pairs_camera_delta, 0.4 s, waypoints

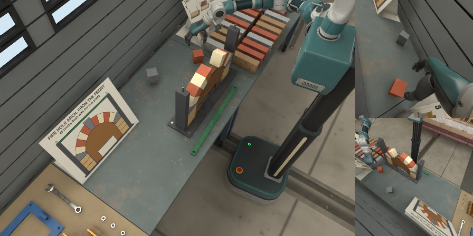R 106 -423 1667, 0 53 85, -99 12 -7, 71, tips 15 4 124, 24 90 126, 7 90 126, -10 40 66, -22 39 59. Base. Camera 1369, 1 -51 -86

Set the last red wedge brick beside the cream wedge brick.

position x=+17 y=+30 z=+55 rotation rx=+2.2 ry=-2.3 rz=-2.5 grip=-1 thumb thumb_x=+0 thumb_y=+0 thumb_z=+0 index index_x=+0 index_y=+0 index_z=+0 middle middle_x=+0 middle_y=+0 middle_z=+0 ring ring_x=+0 ring_y=+0 ring_z=+0 little little_x=+0 little_y=+0 little_z=-1 | base forward=+0 left=+0 turn_left=+0.0
